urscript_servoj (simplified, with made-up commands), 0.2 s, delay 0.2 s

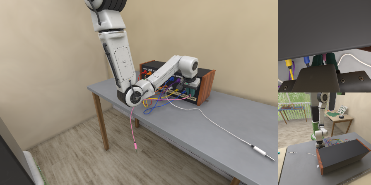R joints 84 5 -69 111 9 -89 -8, 759 -180 918, 42 -2 -91, -7 -100 0, 13. Torso joints 599. Base. Camera 18 -404 1289, 67 59 -45, 65 -76 -3
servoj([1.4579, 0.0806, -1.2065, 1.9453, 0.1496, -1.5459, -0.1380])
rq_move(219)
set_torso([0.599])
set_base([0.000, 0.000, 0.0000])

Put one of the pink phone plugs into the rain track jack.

servoj([1.4567, 0.0760, -1.2030, 1.9432, 0.1484, -1.5165, -0.1438])
rq_move(254)
set_base([0.000, 0.000, 0.0002])
